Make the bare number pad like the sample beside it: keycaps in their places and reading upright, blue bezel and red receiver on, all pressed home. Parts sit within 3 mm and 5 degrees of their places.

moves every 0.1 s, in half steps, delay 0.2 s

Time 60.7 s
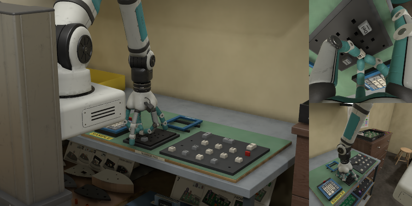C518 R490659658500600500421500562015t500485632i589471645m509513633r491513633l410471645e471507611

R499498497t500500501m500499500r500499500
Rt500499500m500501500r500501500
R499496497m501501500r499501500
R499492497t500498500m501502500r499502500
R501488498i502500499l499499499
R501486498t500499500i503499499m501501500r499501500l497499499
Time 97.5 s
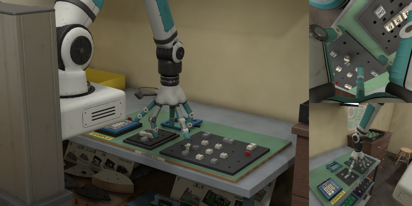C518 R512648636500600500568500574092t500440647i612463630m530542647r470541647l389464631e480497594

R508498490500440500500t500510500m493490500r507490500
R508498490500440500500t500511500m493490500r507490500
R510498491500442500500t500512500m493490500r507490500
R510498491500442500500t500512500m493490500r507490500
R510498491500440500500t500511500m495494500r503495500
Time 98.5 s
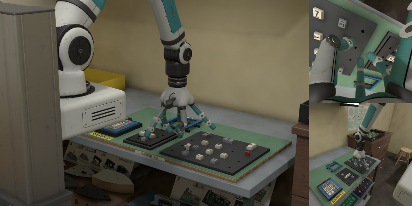C518 R518648632499600500460500592032t500472647i612463630m513518647r487518647l389464631e483498592

R508500492501450498500t500502500i501500499m500500499r500499500l498499498
R508498492500456500500t500503500i501500499m500499500r500499500
R508498492500460500500t500504499i499500501m499498499r501499499l501500500
R505500493500466500500t500507497i496501504m497495498r504495497l505502504
R502502494500474500500t500498501i503499497m501502501r499502501l499500499
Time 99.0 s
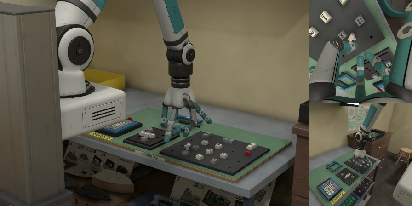C518 R520648631500600500421500561021t500479646i611464631m510514645r489514646l388463630e485498591

R502504496500482500500t500499500i503499497m501501500r500501500l497499497
R502504496502490501500t500497502i504499496m503505502r497505502l492497493
R502504496502496501500t500500501m502503501
Rl496499496
Rt500500501r499501501
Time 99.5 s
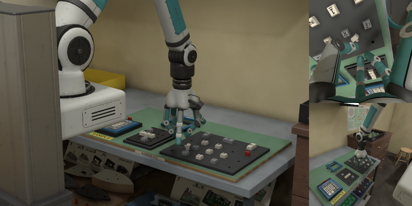C518 R521649630499600500409499542020t500480645i612464630m510514645r490514645l391465633e486499592

Rl498500498
Rl496499496
Rl496499496
R499500497500498500500
R499510497500494500500
R500518496500490500500
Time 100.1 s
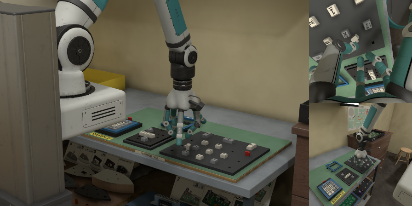C518 R521649630499600500409499542024t500480647i613464629m512516646r488516647l389464631e486499592

R500518496
R499514497
R501508498
R499506497
R496502500
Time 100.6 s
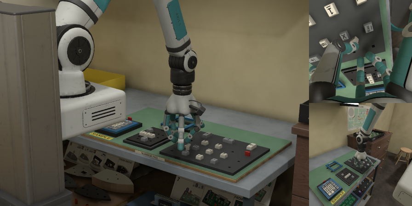C518 R521653630499600500407499537024t500480647i613464629m512516646r488516647l389464631e488501594

R490502502
R488502502t500498501
R488500502
R488500502t500497501
R490500502
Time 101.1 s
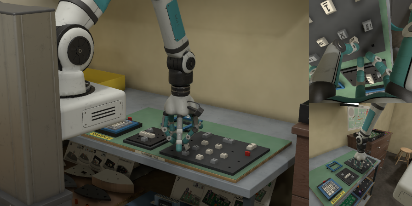C518 R519654630499600500407499537023t500482646i613464629m512516646r488516647l389464631e487502594

R494498500t500499500
Rt500501500
R501494498
R501490498
R501484498
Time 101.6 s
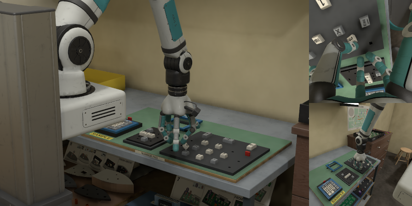C518 R517654631499600500407499537024t500479647i613464629m512516646r488516647l389464631e486501595

R499480497
R499480497
R499482497
hold
R501496498
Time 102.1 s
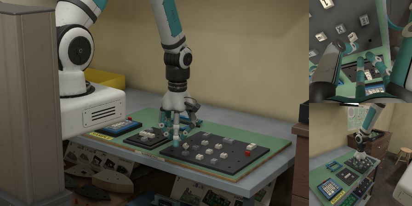C518 R517650631499600500407499537024t500480647i613464629m512516646r488516647l389464631e485499593

hold
hold
R504498495500520500500
R507496494499542497500
R511496494498568499500
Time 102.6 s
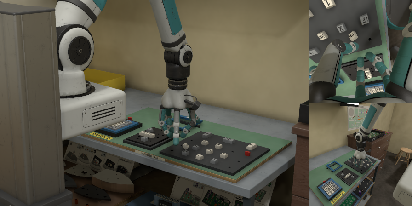C518 R517649631499600500408499539024t500480647i613464629m512516646r488516647l389464631e484498592

R514496493500590500500
R516498492500600500500
R516500492500602500500
R516502492500602500500
R516504492501596498500
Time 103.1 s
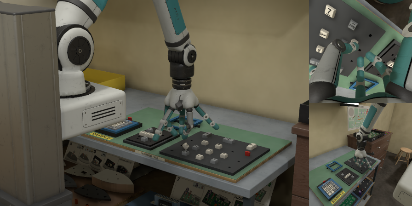C518 R521649630500600499461500592024t500480647i613464629m512516646r488516647l389464631e485498592

R514506493501576498500
R509508495502554501500
R504508495502528501500
R502506496500508500500
hold
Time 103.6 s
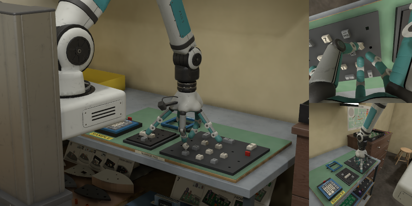C518 R525651628500600500530500595024t500480647i613464629m512516646r488516647l389464631e488500591

hold
hold
R501508498
R501518498
R501522498
R499518497
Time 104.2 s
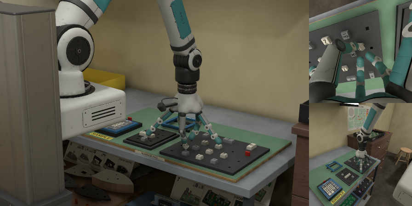C518 R525652628500600500531500595024t500480647i613464629m512516646r488516647l389464631e489501592

R499512497
R499508497
hold
R501500498
Rt500502500m500499501r501498500l498499498
